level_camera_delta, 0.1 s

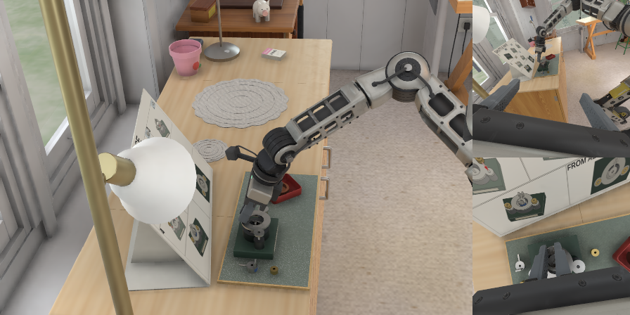R -31 925 1076, -40 92 7, 16 0 99, 13. L 83 762 509, -1 27 96, 89 44 -11, 110. Base. Camera 1015, -3 58 81, 100 5 0

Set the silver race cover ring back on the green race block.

R500504500500500500488 B500500500
